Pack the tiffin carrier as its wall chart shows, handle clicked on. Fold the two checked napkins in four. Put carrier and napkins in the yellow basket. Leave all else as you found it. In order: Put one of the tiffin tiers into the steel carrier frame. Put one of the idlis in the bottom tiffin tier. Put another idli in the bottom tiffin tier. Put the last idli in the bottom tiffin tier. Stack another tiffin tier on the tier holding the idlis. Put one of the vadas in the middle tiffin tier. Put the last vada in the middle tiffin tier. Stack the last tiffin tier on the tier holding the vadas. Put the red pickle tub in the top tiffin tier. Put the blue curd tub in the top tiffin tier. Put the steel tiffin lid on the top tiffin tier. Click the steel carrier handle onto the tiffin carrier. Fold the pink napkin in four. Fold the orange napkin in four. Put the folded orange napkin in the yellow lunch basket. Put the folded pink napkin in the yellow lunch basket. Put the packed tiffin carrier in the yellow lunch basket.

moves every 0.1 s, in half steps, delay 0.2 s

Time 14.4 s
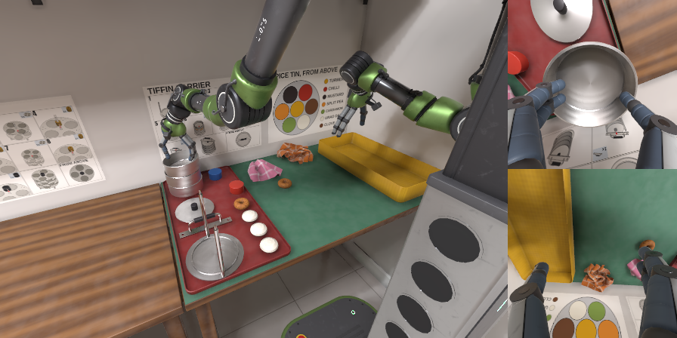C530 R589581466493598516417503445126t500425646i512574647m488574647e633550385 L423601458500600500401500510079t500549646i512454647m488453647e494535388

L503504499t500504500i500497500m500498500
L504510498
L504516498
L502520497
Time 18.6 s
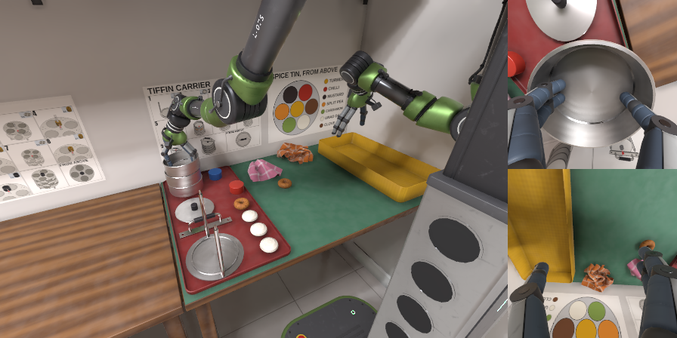C530 R589581466493598516417503445126t500425646i512574647m488574647e633550385 L424610458505600501401505510080t500549645i512453647m488452647e491532390

Lt500511500i500488500m500487499
Lt500515499i500484499m500483498
Lt500517499i500483498m500481497
Lt500518498i500483497m500481497
Lt500519497i500482497m500480496
Lt500520496i500481496m500479496
Lt500522495i500480495m500479495
Lt500523494i500480495m500479494
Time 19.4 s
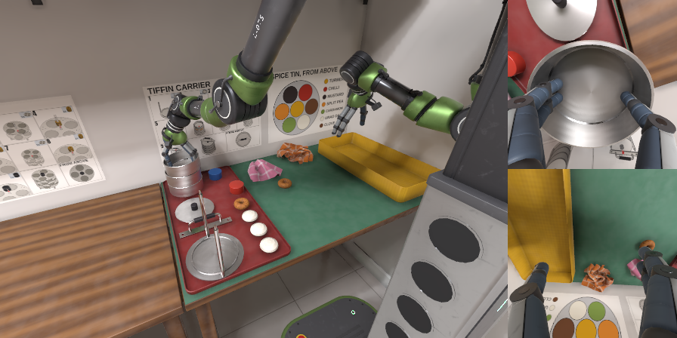C530 R589581466493598516417503445126t500425646i512574647m488574647e633550385 L424610458505600501401505510086t500551648i512449648m488448648e491532390

Lt500525493i500479494m500478494
Lt500526492i500478493m500477493
Lt500528492i500477493
Lt500529490i500475492m500475492
Lt500530490i500474492
Lt500532489i500473491m500474491
Lt500533488i500472490m500473490
Lt500534488i500470490m500472490
Li500469490m500470490
Li500468489m500469489
Lt500536488i500467489m500468489
Li500466488
Lt500537488i500465488m500467488
Li500464487m500466488
Lt500538488i500463486m500465487
Lt500539487
Li500462485m500464486
Lt500539487
L502496497i500461484m500463485
L502490497499500502500t500540486i500460483m500462484
L501484498500500504500i500460483m500462484
L501478498
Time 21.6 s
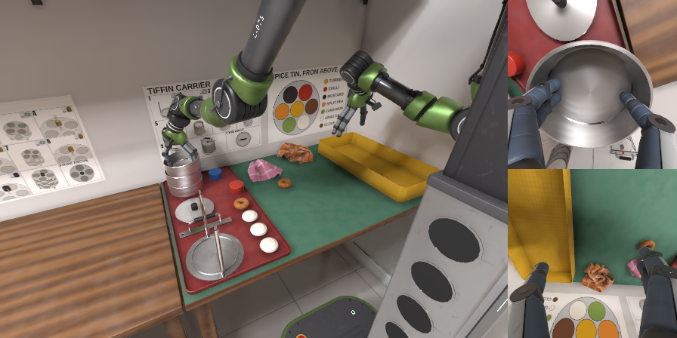C530 R589581466493598516417503445126t500425646i512574647m488574647e633550385 L424610458505600501401505510087t500550647i512447648m488446648e491532390

L503476499499500506500t500542486i500461483m500462484
L503476499499500506500
L503480499i500461483m500462483
L501484498500500504500i500461483m500462483
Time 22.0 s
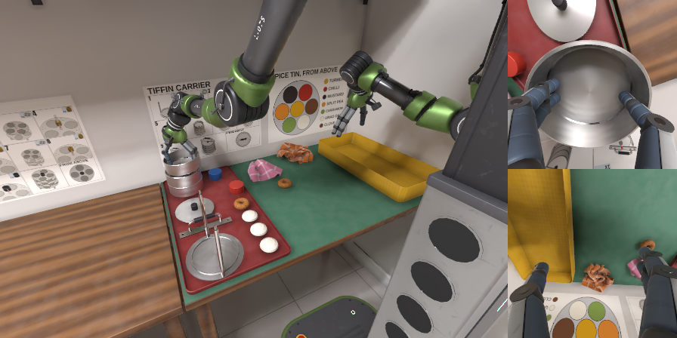C530 R589581466493598516417503445126t500425646i512574647m488574647e633550385 L424607458503600500401503510087t500548648i512445648m488445647e493534389

hold
hold
Lm500462483
Li500461483
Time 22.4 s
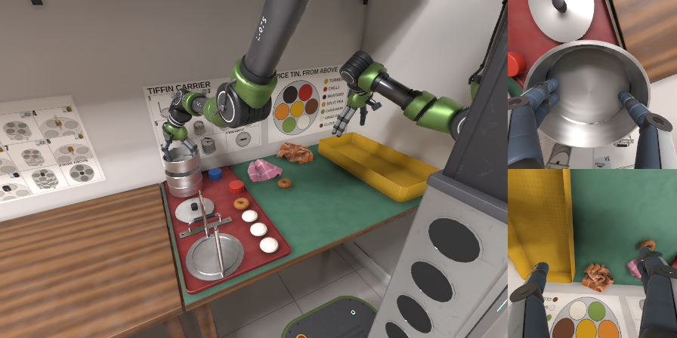C530 R589581466493598516417503445126t500425646i512574647m488574647e633550385 L424605458500600500401500510087t500548648i512444647m488444647e494534389

hold
Lm500461483
L502484497
L502464492
L506438483
L510416469
L517410449m500461483
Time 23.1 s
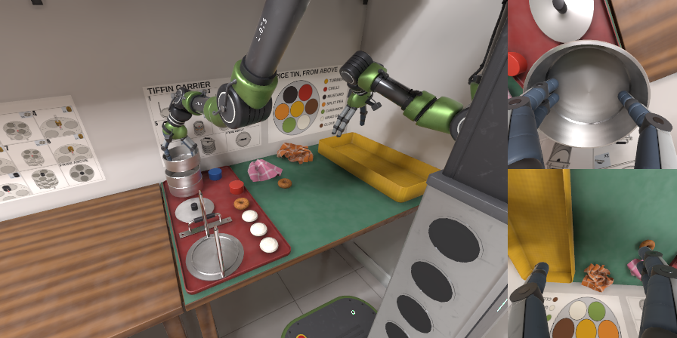C530 R589581466493598516417503445126t500425646i512574647m488574647e633550385 L424603458500600500401500510087t500548648i512444647m488443647e494535388

L523420427
L530436408
L535452397
L535462393
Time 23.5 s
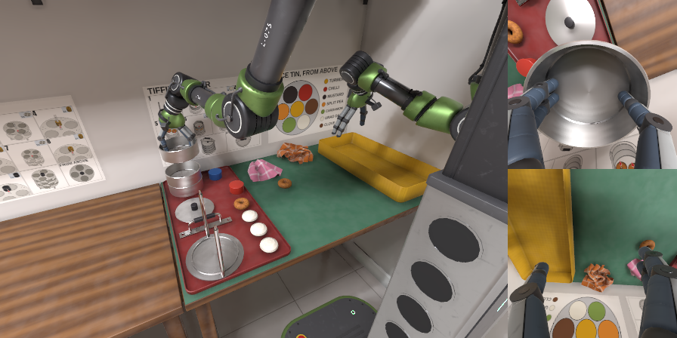C530 R589581466493598516417503445126t500425646i512574647m488574647e633550385 L426590451500600500401500510087t500548648i512444647m488443647e498539382

L536468391
L537474389
L540480389m500460483
L541484387m500460482
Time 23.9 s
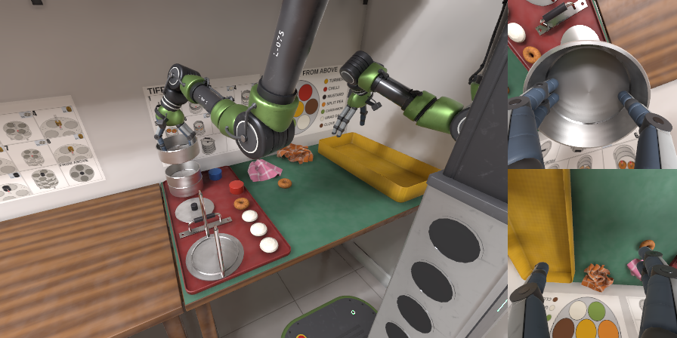C530 R589581466493598516417503445126t500425646i512574647m488574647e633550385 L431583434500600500401500510087t500548648i512443647m488443647e506546369

L543488388
L543492388
L546496390
L542498401
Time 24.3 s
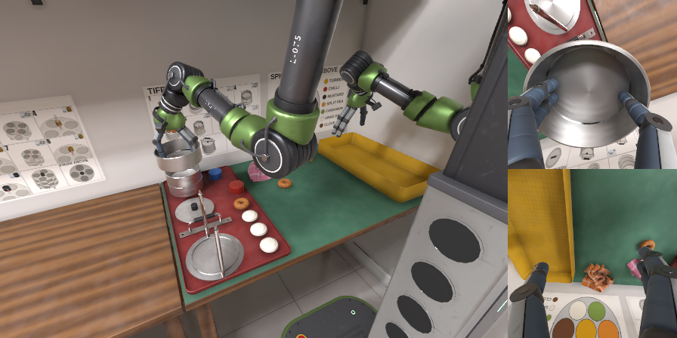C530 R589581466493598516417503445126t500425646i512574647m488574647e633550385 L438580416500600500401500510088t500547648i512443647m488442647e515550357

L534498422
L522498448
Lm500461482
L505498489
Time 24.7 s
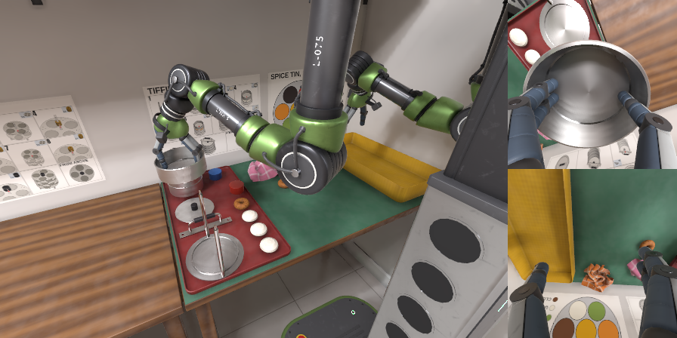C530 R589581466493598516417503445126t500425646i512574647m488574647e633550385 L444580399500600500401500510088t500547648i512443647m488442647e526551346

hold
hold
hold
L514498481
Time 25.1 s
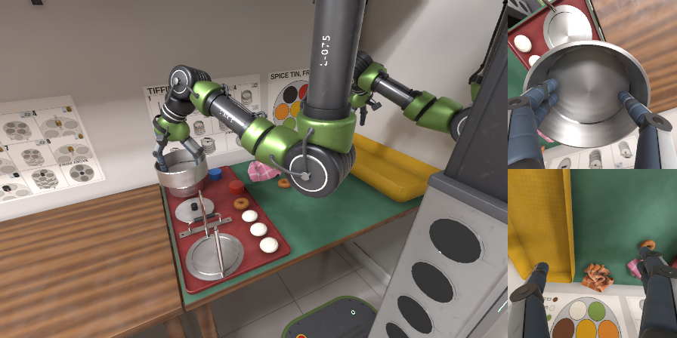C530 R589581466493598516417503445126t500425646i512574647m488574647e632550385 L446580396500600500401500510088t500547648i512443647m488442647e529551345

L527498463
L544498443
L557498427
L563498416
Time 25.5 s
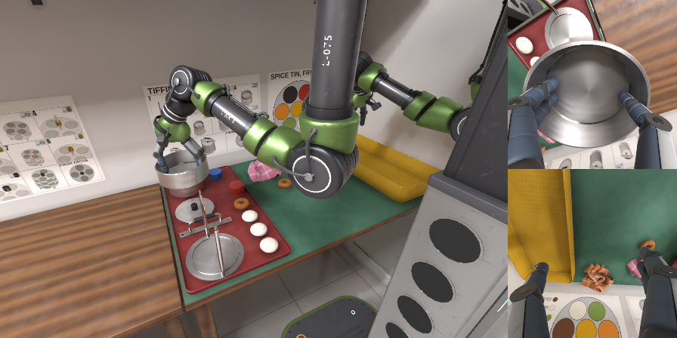C530 R589581466493598516417503445126t500425646i512574647m488574647e633550385 L447580394500600500401500510088t500547648i512443647m488442647e531551343

L567498414
L559500423
L540500450500500500500
L520500475
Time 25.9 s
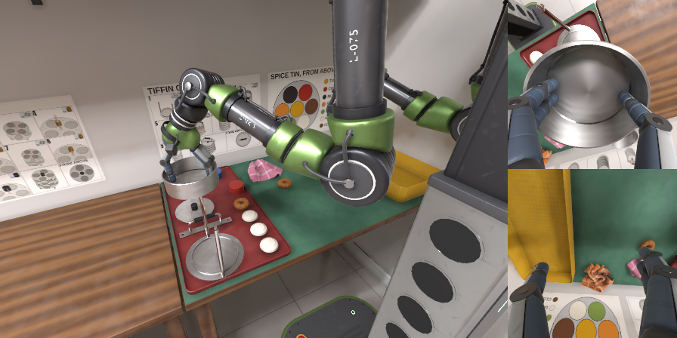C530 R589581466493598516417503445126t500425646i512574647m488574647e633550385 L457580381500600500401500511088t500547648i512443647m488442647e544548335

hold
hold
hold
hold
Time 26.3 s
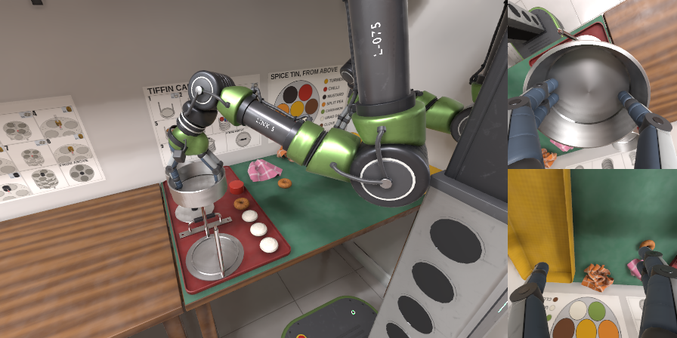C530 R589581466493598516417503445126t500425646i512574647m488574647e632550385 L462580375500600500401500511088t500547648i512443647m488442647e552546332

hold
hold
L501500498
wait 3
L502500497500492500500
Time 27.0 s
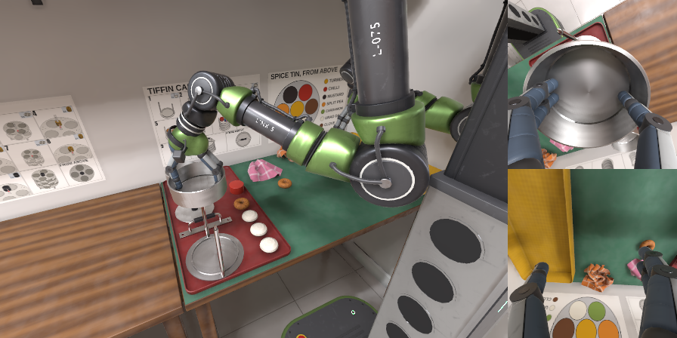C530 R589581466493598516417503445126t500425646i512574647m488574647e632550385 L461580375500600500401500511088t500547648i512443647m488442647e552546332

L504500498500482500500
L505500496500472500500
L505500496500464500500
L504500493500458500500
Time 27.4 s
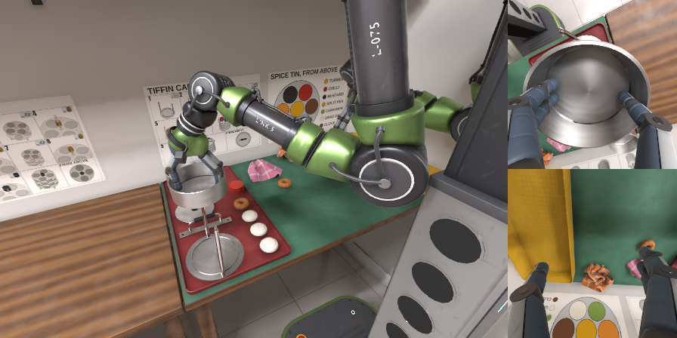C530 R589581466493598516417503445126t500425646i512574647m488574647e632550385 L462580375500600500400500505088t500547648i512443647m488442647e552546332

L506500494500456500500
L506500494500456500500
L506500494500456500500
L506500494500456500500
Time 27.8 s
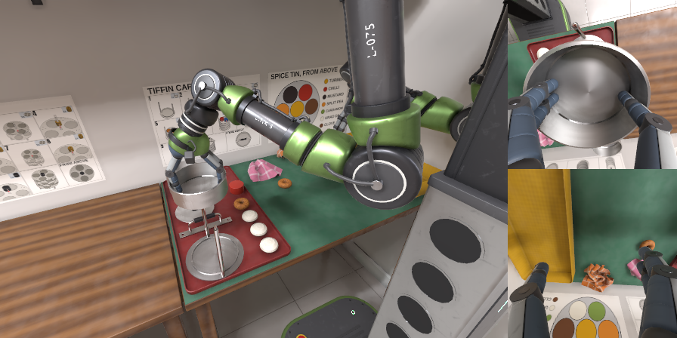C530 R589581466493598516417503445126t500425646i512574647m488574647e632550385 L462581374500600500402500482088t500547648i512443647m488442647e550546331

L504500493500456500500
L506502494500456500500
L506502494500456500500m500462483
L505502496500458500500
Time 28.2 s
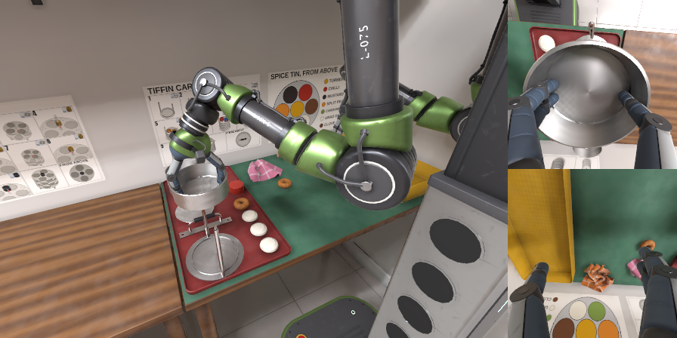C530 R589581466493598516417503445126t500425646i512574647m488574647e632550385 L463581373500600500409500458088t500547648i512443647m488442647e547547332

L505500496500458500500
L508504491498458499500
L511510486498456499500
L513514482500456500500
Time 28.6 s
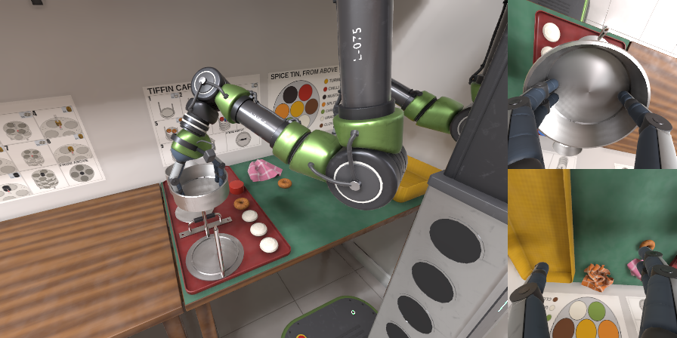C530 R589581466493598516417503445126t500425646i512574647m488574647e632550385 L464581373500600500423500437088t500547648i512443647m488442647e544548333

L514516481500458500500
L513514482500464500500
L511512486500474500500
L508506491500484500500
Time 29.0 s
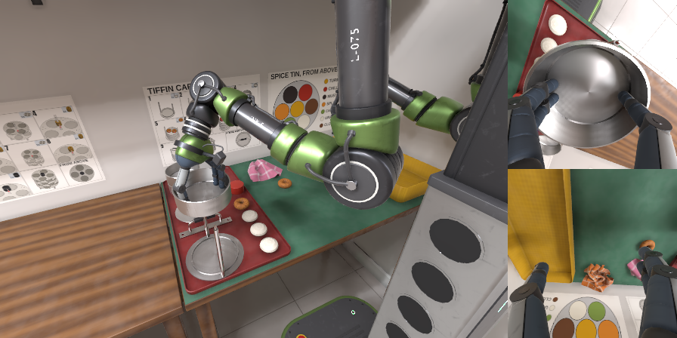C530 R589581466493598516417503445126t500425646i512574647m488574647e632550385 L466584370500600500441500420088t500547648i512443647m488443647e543548334

hold
hold
hold
hold
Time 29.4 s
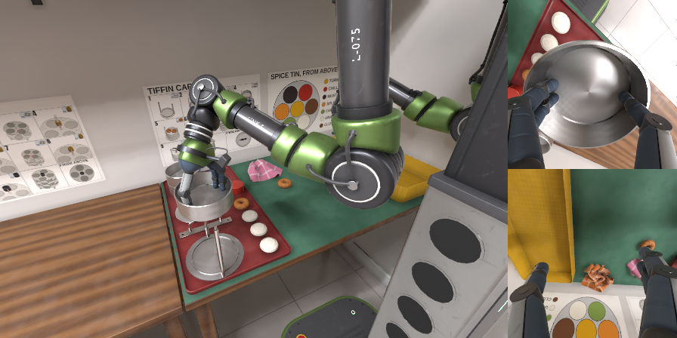C530 R589581466493598516417503445126t500425646i512574647m488574647e632550385 L467585369500600500449500414088t500547648i512443647m488442647e543548334

L501502498
L501508498
L501512498
L501514498
L501514498
L501512498
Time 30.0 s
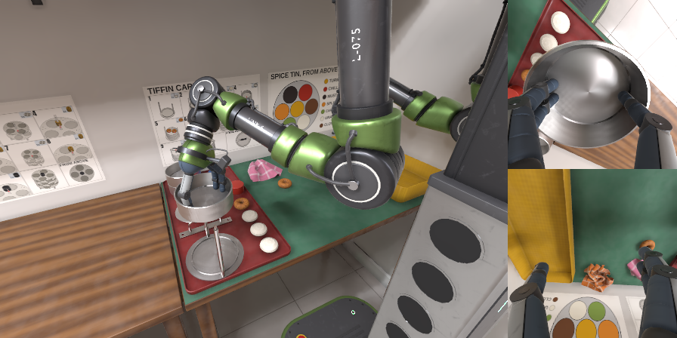C530 R589581466493598516417503445126t500425646i512574647m488574647e632550385 L467586369500600500448500414088t500547648i512443647m488442647e544548334

L503512499
L503512499
L503514499
L501514498
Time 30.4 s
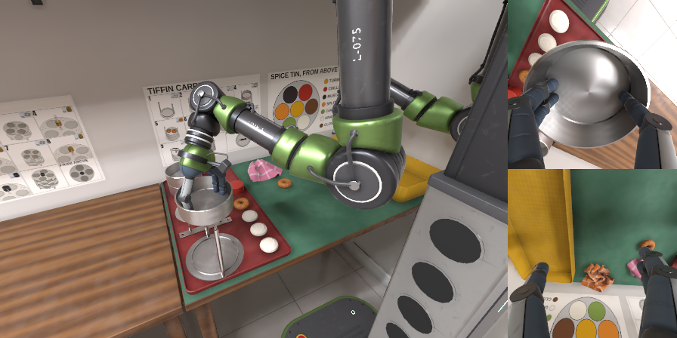C530 R589581466493598516417503445126t500425646i512574647m488574647e632550385 L467589369500600500449500414088t500547648i512443647m488443647e544548333

L501514498
L501514498
L501514498
L501514498
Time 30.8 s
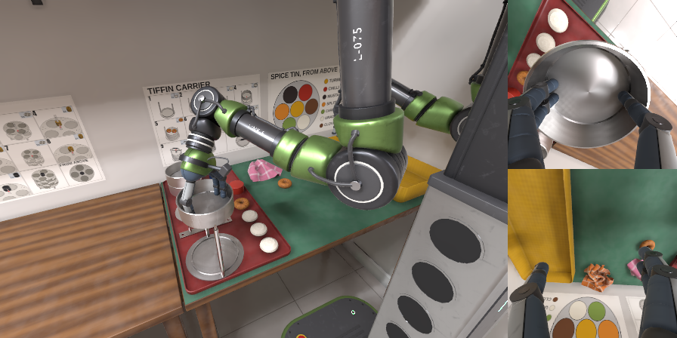C530 R589581466493598516417503445126t500425646i512574647m488574647e632550385 L467591369500600500448500414088t500547648i512443647m488442647e544548333

L501512498
L501512498
L501512498
L501514498
